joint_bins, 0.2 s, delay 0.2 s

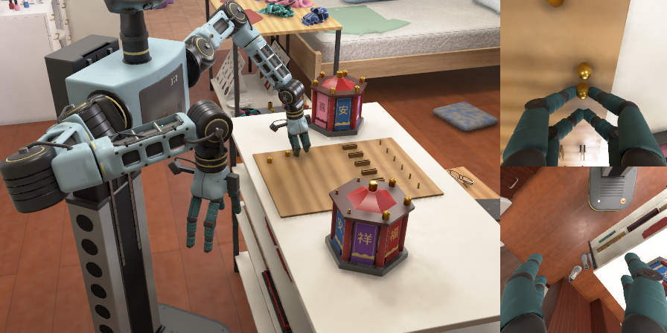R joints 121 72 -105 122 105 -97 -40, 386 -275 314, 0 0 -100, 0 100 0, 112, tips 19 -66 131, 19 66 131, -19 66 131, -19 -66 131. L joints 42 104 -89 104 -101 35 135, 284 559 28, 14 10 -98, -59 81 0, 12, tips 18 12 131, 19 -16 131, -19 -5 130, -19 5 130. Torso joints 732. Base. Camera 814 -1062 979, -35 78 -51, 92 40 -1

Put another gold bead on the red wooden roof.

128 128 128 128 128 128 128 255 128 128 128 128 128 128 128 128 128 128 128 128 131 140 138 143 133 139 113 1 128 128 128 128 128 128 128 128 128 128 128 128 128 128 128 128
